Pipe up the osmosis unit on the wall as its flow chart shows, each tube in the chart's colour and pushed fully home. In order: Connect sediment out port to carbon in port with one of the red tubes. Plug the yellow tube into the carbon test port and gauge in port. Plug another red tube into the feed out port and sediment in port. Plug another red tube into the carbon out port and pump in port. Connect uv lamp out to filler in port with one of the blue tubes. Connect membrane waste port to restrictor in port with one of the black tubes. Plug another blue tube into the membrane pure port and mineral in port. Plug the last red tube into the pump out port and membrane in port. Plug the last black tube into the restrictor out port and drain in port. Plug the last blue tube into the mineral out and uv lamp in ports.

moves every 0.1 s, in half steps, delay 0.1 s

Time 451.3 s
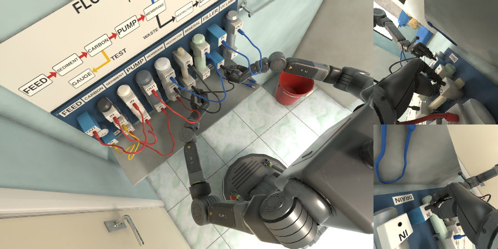C568 R524708401414500550460561431011t515534624i525560625m506560624r490540565l478540558e647696367 L485710372472481594406485469011t515468624i524446626m506438625r490459566l478460559e493705244

Rt500496500i499505500m500505501l501499501 Lt500503500i499487498m500496500
R501498498i499500500m499500500 Li499497500m500499500
Ri499498500m500498500 Li500501501m500501501
Lm500502500r499500500
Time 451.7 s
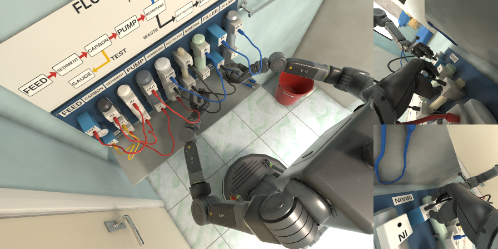C568 R524708400414500550460561431026t515527624i524568625m506568625r490540566l479539559e647696367 L485709372472481594406485469026t515473624i523431624m506432625r490460566l479461559e493705244

Rr499500501
R502500497 L502500497
R509502494 L505502492
R527506476 L516508470
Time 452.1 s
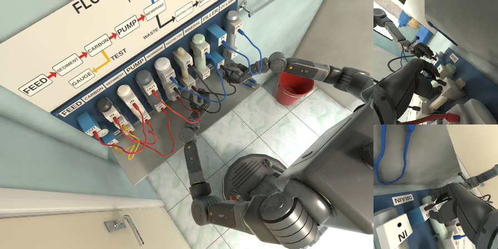C568 R524709400414500550460561431025t515527624i524566625m506567625r490540567l479539560e647696367 L486709372472481594406485469024t515473624i524434625m506434625r490460566l479460559e493705244

R550508458 L532514445
R577510430 L556518410
R597510409497500498500t500502500i500498500m500498500r501500499 L572518385497504498500t500498500i500502500m500501500r501500500
R602508394484500492500t500507499m500497499 L579516370483516489500t500493499i499503499m500503499r501500499
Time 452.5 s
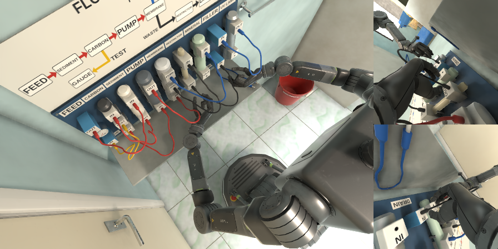C568 R532710394414501550460561431025t515527624i524566625m507567625r489540567l479539560e656695363 L491712364472481594406485469024t515473624i524434625m506434625r489460566l479461559e496707235

R592506390467502482500t500502500m500499500e590460469 L577516369464532478500t500499500i500501500m500501500
R568510391446504469500 L568518375441550466500t501493498i500504499m500504499r500500499l500500499
R543516393430508457500 L553522385421558457500t502484495i499508498m499508497r500500497l500500497
R515526401419514445500 L529520405402552457500t500499500i499500500m500501500r499500500l500501500
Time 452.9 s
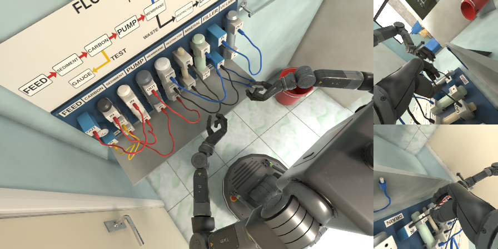C568 R550713373415519549465551421019t515530624i524564625m506565625r490540566l479539559e673689357 L507716339488503599401492488017t515469623i524436625m506436625r490460566l479460559e488696214

R495534410413518436500t500499500e417550519 L510518424391540463500t499508502i500496501m500496501r500500501
R478538425417524429500e380556529 L495510447388516472500l500500502
R468538435425526425500 L483506463390494483500i501498501m500497501e454442554
R463534442434528424500 L475504468394472495500
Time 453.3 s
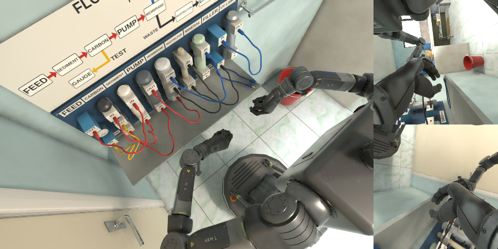C568 R552722353443577530468513406021t515529624i524564625m507565625r490540566l479539559e655699360 L512722322521568570403521508019t515470624i523436625m506435625r490460566l479461559e468672220

R464530444443530425500 L472510461398458505500
R471524451457528433500 L474514455409448509500
R478516463470522446500 L475516456423448513500
R489510476482514465500 L482512465446458511500
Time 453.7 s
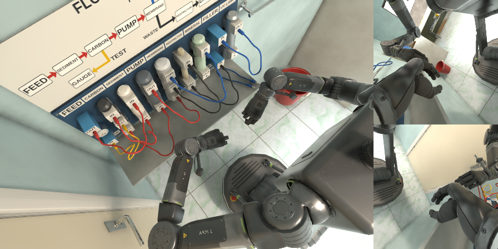C568 R547728343484598508455500411021t515529624i524564625m507565625r490540566l479539559e636703362 L507725314508596526404515476021t515471624i524435625m506435625r490460566l479461560e465665225

L489506479467474508500
R501500498498502496500 L496502491483486504500
hold
L503498499
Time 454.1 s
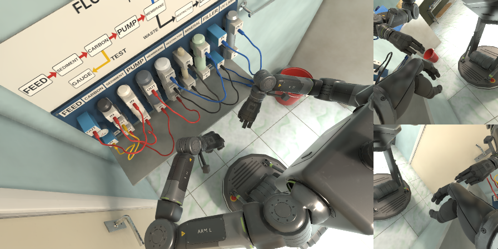C568 R546730340500600500449500414021t515529624i524564625m507565625r490540566l479539559e629704362 L503728308500600500411500454021t515471624i524435625m506435625r490460566l479461560e464662226

hold
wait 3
R503500502 L503498502
hold
hold
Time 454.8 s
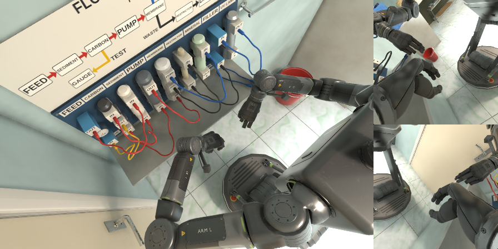C568 R546730340500600500449500414021t515529624i524564625m507565625r490540566l479539559e629704362 L504727308500600500411500454021t515471624i524435625m506435625r490460566l479461560e464663227

hold
B500498500
B500490500
B499477499
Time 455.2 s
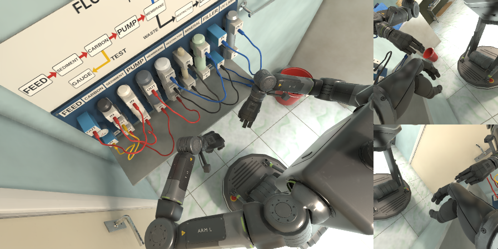C568 R547730341500600500449500414021t515529624i524564625m507565625r490540566l479539559e629704362 L504728308500600500411500454021t515471624i524435625m506435625r490460566l479461560e464663227

B499463499
L512496507 B498451498
B498443498
B498438498
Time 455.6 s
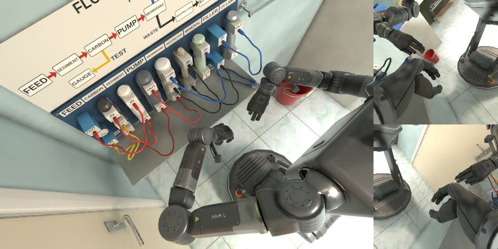C568 R563730353500600500449500414021t515529624i524564625m507565625r490540566l479539559e646704374 L520727321500600500411500454021t515471624i524435625m506435625r490460566l479461560e479663241

B498440498
B498445498
B499454498
B499465499
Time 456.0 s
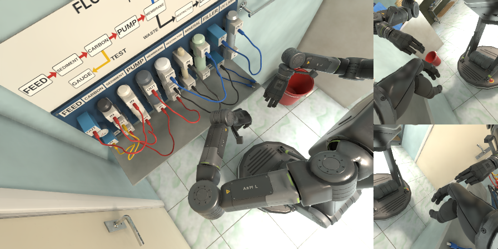C568 R582730368500600500448500414021t515529624i524564625m507565625r490540566l479539559e664704388 L539727336499600500411499455021t515471624i524435625m506435625r490460566l479461560e497663255

B499479499
hold
hold
hold
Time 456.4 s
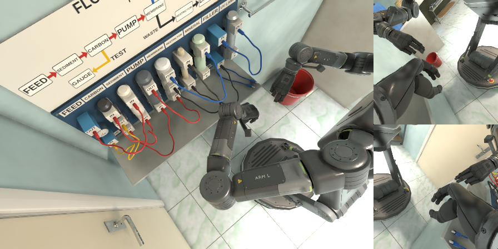C568 R586730371500600500448500414021t515529624i524564625m507565625r490540566l479539559e668704391 L543727339500600500411500455021t515471624i524435625m506435625r490460566l479461560e502662258

hold
hold
hold
hold
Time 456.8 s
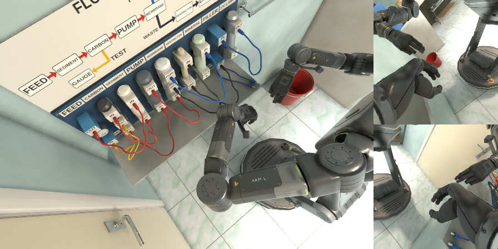C568 R585730370500600500448500414021t515529624i524564625m507565625r490540566l479539559e668704391 L542728338500600500411500455021t515471624i524435625m506435625r490460566l479461560e501663258

hold
hold
R497498505 L515500510
R493500515500502500500 L536500525
